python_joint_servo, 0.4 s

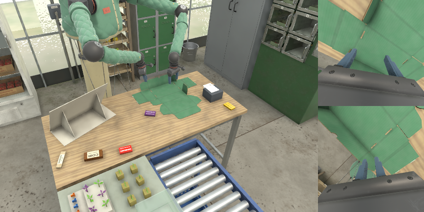R joints 80 41 -123 126 45 -56 73, 532 -101 112, 17 16 -97, 48 -88 -6, 22. L joints 75 27 -108 96 -108 68 -117, 716 32 89, 0 1 -100, -20 -98 -1, 81. Torso joints 900. Base. Camera 1423 -1439 1135, -39 67 -63, 87 50 0
right.servo_j([1.398, 0.719, -2.147, 2.196, 0.787, -0.980, 1.269])
right.gripper.move(0.022)
left.servo_j([1.306, 0.477, -1.886, 1.674, -1.891, 1.182, -2.043])
left.gripper.move(0.081)
torso.move(0.900)
base.move(0.000, 0.000, 0.000)

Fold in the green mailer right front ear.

right.servo_j([1.303, 0.810, -2.209, 2.282, 0.453, -0.837, 0.944])
right.gripper.move(0.000)
left.servo_j([1.264, 0.446, -1.952, 1.646, -1.944, 1.108, -2.329])
left.gripper.move(0.090)
